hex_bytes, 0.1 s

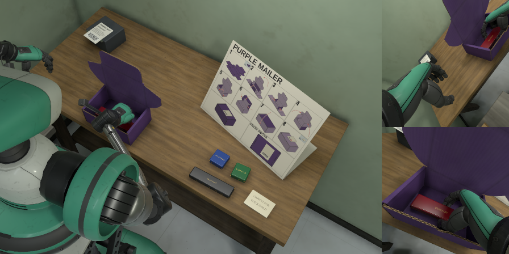R -277 1279 856, -21 97 14, 55 0 84, 37, tips 15 22 124, 23 74 125, 6 75 125, -10 43 56, -22 42 51. L -550 1151 979, 1 100 0, -82 1 -57, 50, tips 15 -14 124, 21 -80 125, 4 -80 125, -13 -80 122, -27 -82 109. Base. Camera 2103, 0 84 54, 100 0 0

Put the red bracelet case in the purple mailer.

7FD804809800800800C51800800800800800800800800800800800800800800800800800800800800800792800800800800800800800800800800800800800800800800800800
